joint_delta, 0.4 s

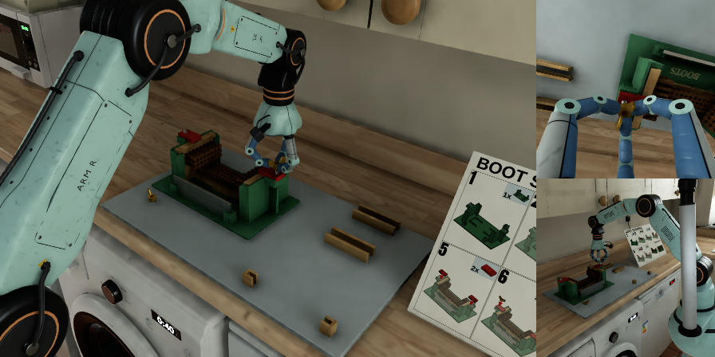R joints -6 30 76 -1 67 -67, 561 60 136, -1 -1 -100, 28 96 -1, 14, tips 0 -17 132, 13 8 131, -12 7 131. Torso joints 280. Base. Camera -124 -482 658, 65 54 -53, 64 -77 2

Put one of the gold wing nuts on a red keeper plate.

R507504498513500473486t500503499i497498498m503498499
